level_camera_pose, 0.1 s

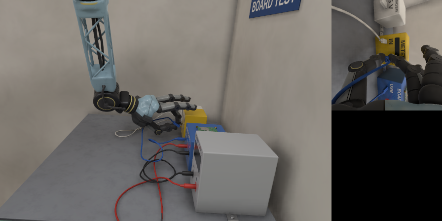R 56 316 890, 83 42 37, 47 -88 -7, 2, tips 0 -14 175, 30 95 176, 0 11 177, -30 95 176. Camera 378, 2 29 96, 100 -7 0
R514579473583542537547412493002t500500500i500500500m500500500r500500500

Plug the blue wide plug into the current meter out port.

R514579472583542537547412493000t500513494m500479490
